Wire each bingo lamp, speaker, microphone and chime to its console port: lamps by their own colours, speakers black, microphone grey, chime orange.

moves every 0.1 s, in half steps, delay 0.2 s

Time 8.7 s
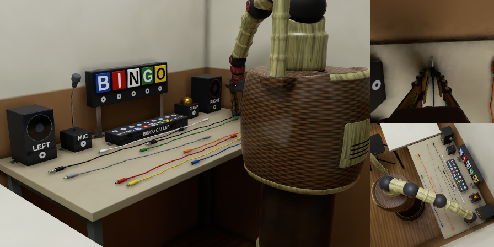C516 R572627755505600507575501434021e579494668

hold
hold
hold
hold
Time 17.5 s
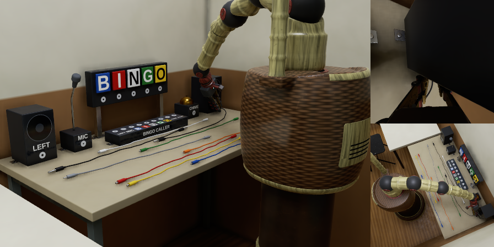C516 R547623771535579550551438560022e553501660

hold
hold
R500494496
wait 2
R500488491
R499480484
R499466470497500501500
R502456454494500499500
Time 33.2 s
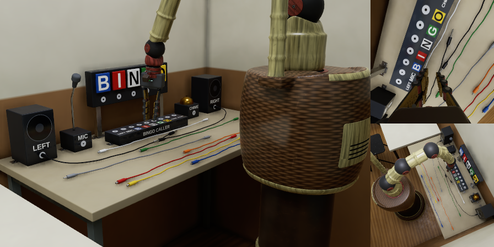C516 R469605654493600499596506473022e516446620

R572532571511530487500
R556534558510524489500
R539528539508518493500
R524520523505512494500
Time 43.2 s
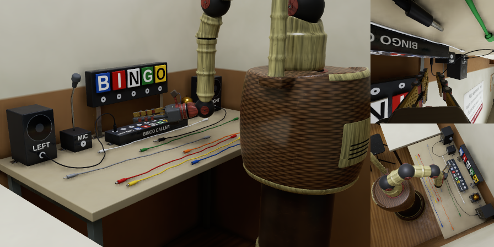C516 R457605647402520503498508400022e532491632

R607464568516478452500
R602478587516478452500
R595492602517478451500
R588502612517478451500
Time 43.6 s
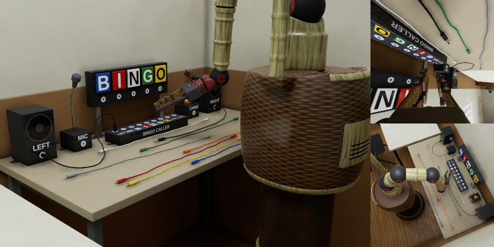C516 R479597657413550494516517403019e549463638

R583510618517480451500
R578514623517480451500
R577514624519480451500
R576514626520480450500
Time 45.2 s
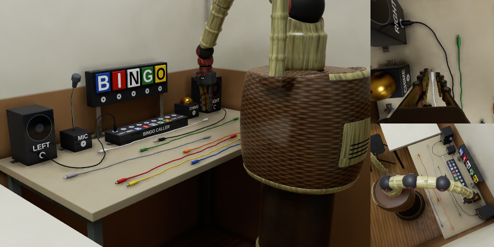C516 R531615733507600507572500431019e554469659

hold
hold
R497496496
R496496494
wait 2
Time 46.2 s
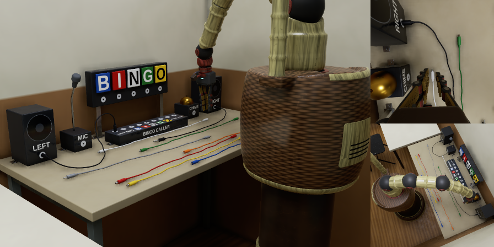C516 R530615732507599507572500431019e553469659

R480544472495498506500
R487544480496498505500
R495538493
R499526497
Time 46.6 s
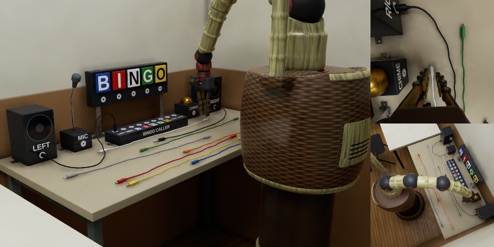C516 R527622728504600503573500432019e552474660

R499516497
R502508496500500500481
R503508495
hold
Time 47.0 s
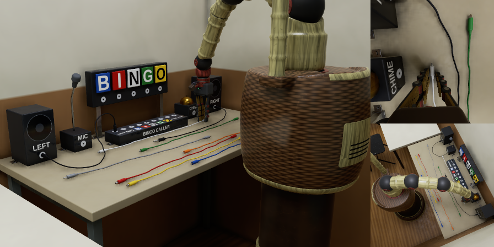C516 R525628728502600502573500432019e551480660

hold
hold
hold
hold
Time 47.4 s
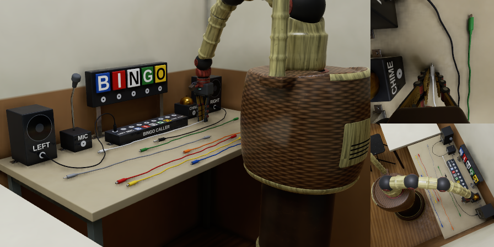C516 R525628728502600502573500432012e551480661

hold
hold
hold
R506498492
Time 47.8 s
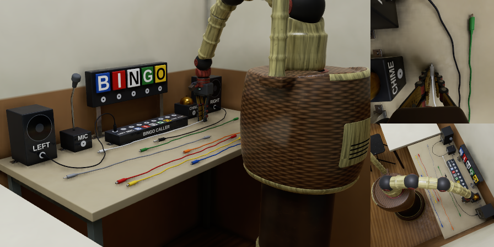C516 R525628728502600503573501432010e551480661

R504488491
R501468489499502502500
R494448486499504506500
R488438470498510517500
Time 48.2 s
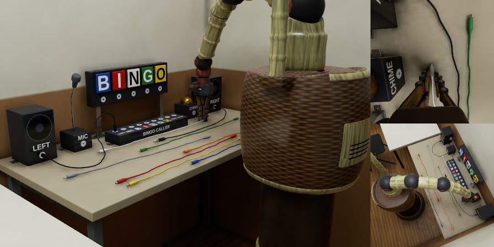C516 R526628727502600502573500432010e551479660

R479440452496516527500
R470448434492522539500
R463458424491526547500
R462468419489530550500
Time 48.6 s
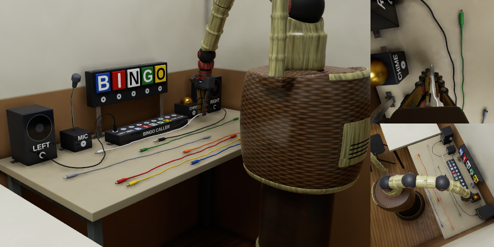C516 R523617722491600501568507427010e554466658

R459470420491530551500
R459470420491530551500
R459470415492532554500
R456468412492532558500
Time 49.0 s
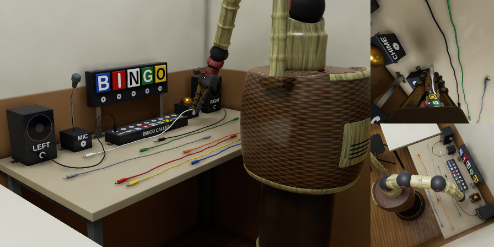C516 R515610706460592500547521414010e561457653

R451468409490534562500
R446468409489538564500
R437478420490540566500
R427490435492540567500
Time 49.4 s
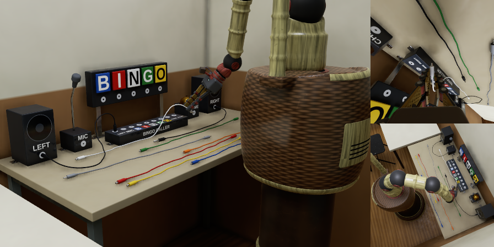C516 R506604688429570508516528405010e567458645

R416506457491538565500
R408518473492536563500
R408522488493532556500
R414524498493528546500
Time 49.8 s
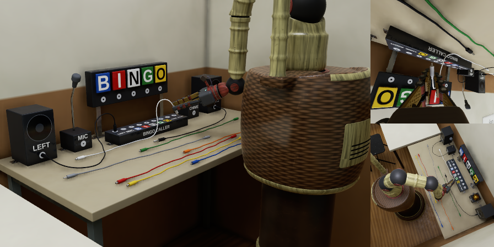C516 R491602675410534527478519404010e560475641

R422518509496520531500
R430512515498514519500
R444506519499506511500
R456504521
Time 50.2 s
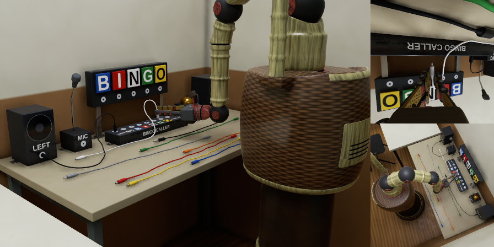C516 R473607675410507544456504410010e542498635

R472502516
R483498512
R492498503
hold
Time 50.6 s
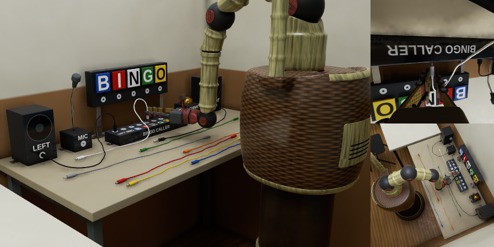C516 R463609679411503546454501411010e536504633

hold
hold
R502496501
hold
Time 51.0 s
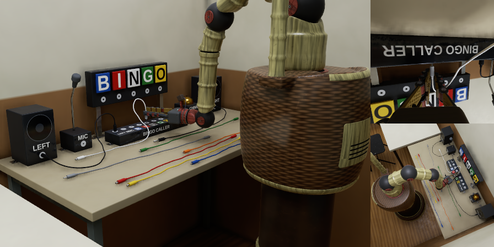C516 R462609680411503546454501411010e536504632

R505496503
R505496503
hold
hold
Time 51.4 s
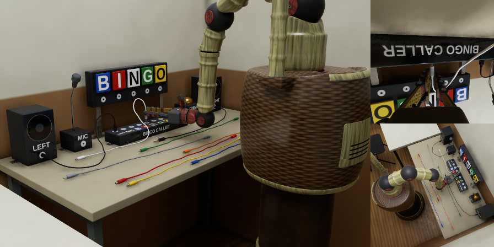C516 R462609680411503546454501411010e536504632

hold
R503502499
R504508500
R504514500
R504514500500498500500
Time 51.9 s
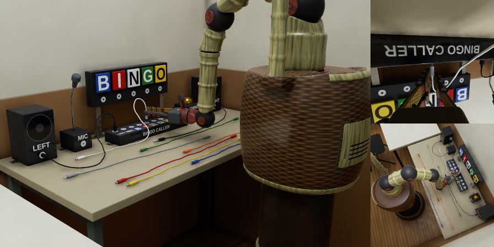C516 R462609680411503546454501411010e536504633

R503514499498490499500
R504516500497486496500
R507518499497486496500
R508520497498490495500
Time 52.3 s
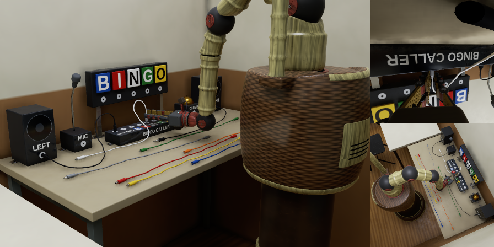C516 R462613680410503543457501410010e537508634

R509516495498492495500
R509514495498494495500
R509514495498496495500
hold
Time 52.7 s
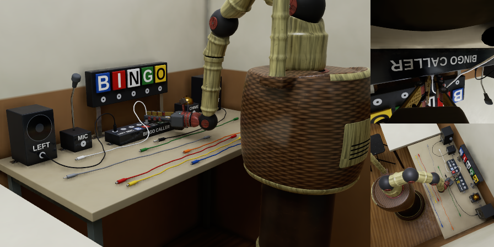C516 R462614680407503536464501407010e540510637

hold
R506508496497500496500
R503502499498500499500
R502496501
R502492501500500500500
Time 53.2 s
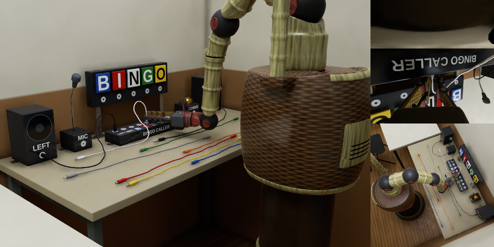C516 R462614680406503534466501406010e541510638

hold
hold
R502492501501500503510
hold
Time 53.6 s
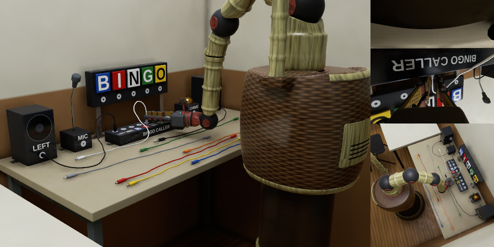C516 R462614681406503533467501406010e541510638

hold
hold
hold
hold
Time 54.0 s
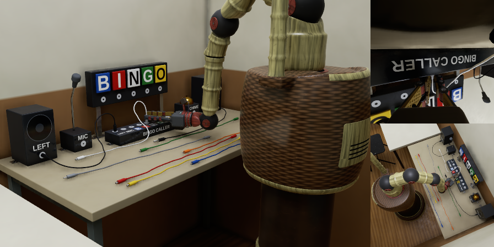C516 R462614681406503533467500406011e541510638

hold
hold
hold
hold
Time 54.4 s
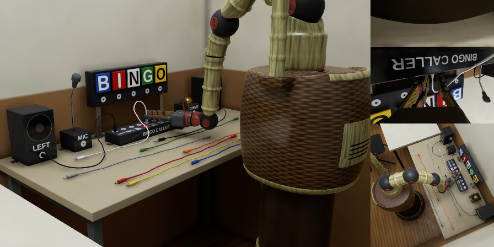C516 R462613681406502533467501406020e541510638

hold
hold
R504496497
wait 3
R508496497
R519496494
R533494487502500496500
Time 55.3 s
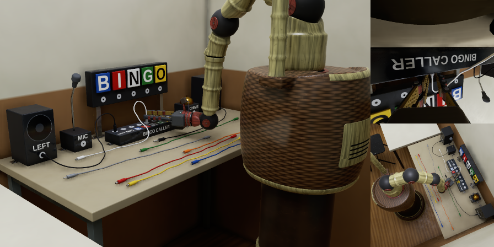C516 R462613681406502533467501406020e541510638

R545492484505498494500
R553486482511494486500
R559484480521488475500
R553474482531478464500
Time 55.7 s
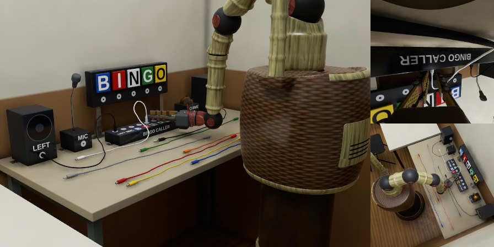C516 R468613678406504533467503406020e544507639

R549472482540470455500
R541470484547460449500
R539472483550450448500
R538470485552444452500
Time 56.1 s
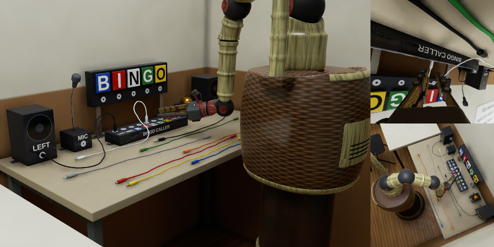C516 R479609675405521523483529406020e554491642

R537470484554440457500
R530474484556436463500
R524478483559432466500
R513486477561428472500
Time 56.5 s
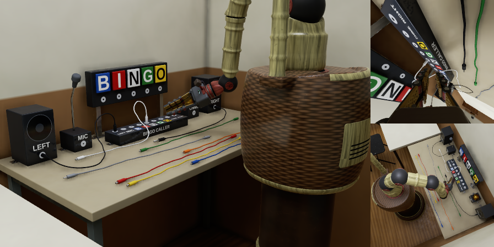C516 R487604671412548501531559425020e560471641

R499490475561426476500
R487498472558422481500
R481504471555420482500
R480508468554420484500
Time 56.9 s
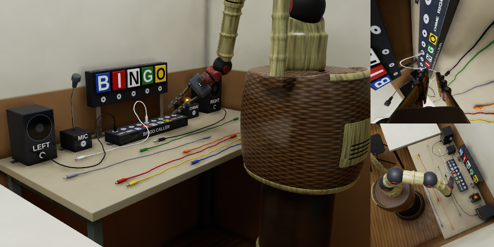C516 R490601667427567486568570480020e559459637

R477506469553418488500
R478504467550416489500
R477504469545414489500
R477506469543414490500
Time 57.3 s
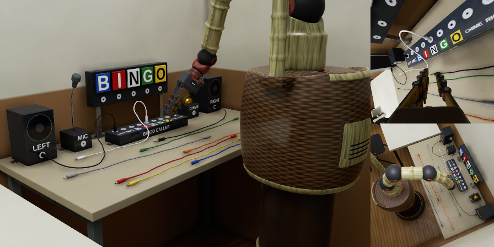C516 R486603661446581478567557547020e550455631

R479510470542412492500
R481512471537410493500
R484514474533408492500
R486520478531408491500
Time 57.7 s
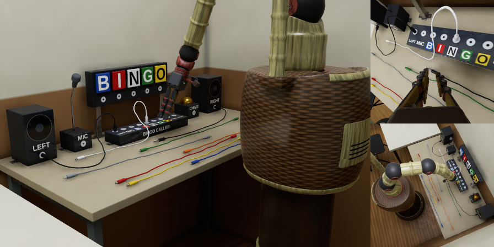C516 R481605655466592478524531592020e541453625

R488526479529412492500
R489526481524422492500
R491522487521436494500
R495514491517456497500
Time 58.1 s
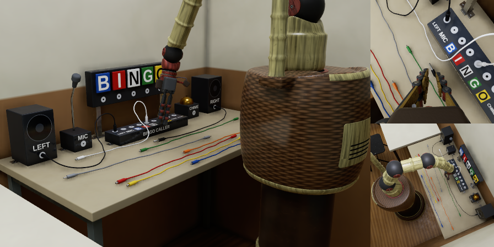C516 R478610650485598484461510592020e531456620

R501508494512474499500
R502502496506488501500
hold
R503496499500500500500
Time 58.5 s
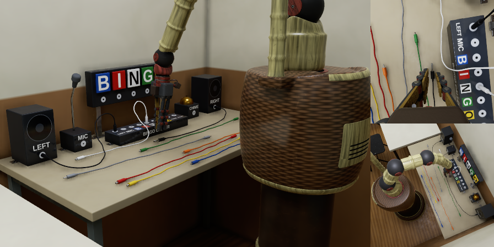C516 R476614648493599492432501573020e526458616

hold
hold
R510508507503502499500
R519520516504502495500
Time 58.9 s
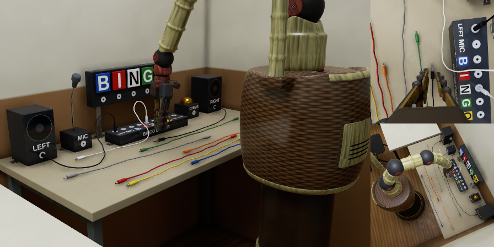C516 R476614648493599492431501572020e526458615

R525536521506502492500
R525542521508502493500
R516544512
R507536504
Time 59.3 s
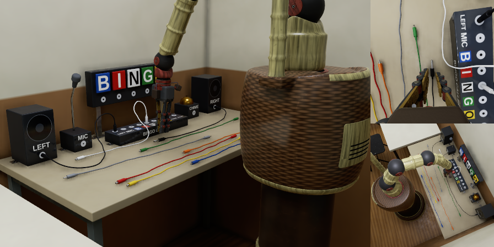C516 R478619650496600495431501573020e525461617

R505526498
R503514499
R503504499
R503504499500500500480
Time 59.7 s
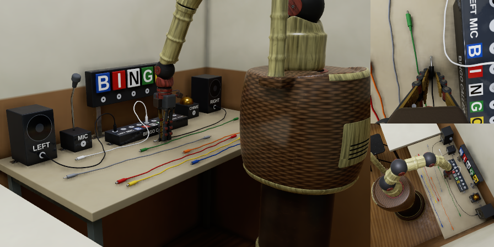C516 R480627652498600497432500573020e524468619

hold
hold
hold
hold
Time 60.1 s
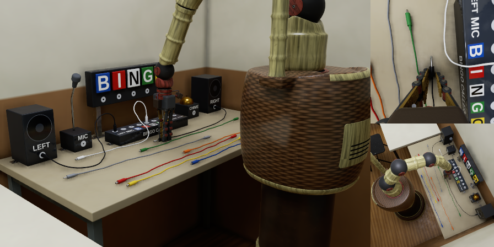C516 R480627652499600498432501573020e523468619

hold
hold
hold
hold
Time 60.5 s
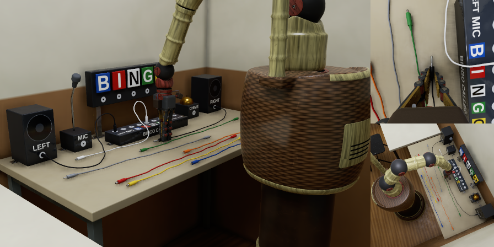C516 R481628652499600497432501573012e523468619

hold
R502494501
R502482501
R505462503502498501500
